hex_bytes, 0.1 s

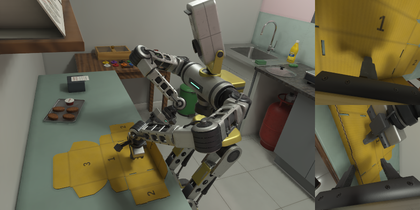R 0 656 874, -67 69 -26, -65 -72 -25, 71. L -61 727 794, -14 94 32, -32 -35 88, 0. Base. Camera 742, 4 49 87, 100 -7 0

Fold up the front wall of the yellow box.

8058418AA8008008005D1800800800800800800FF9800800800
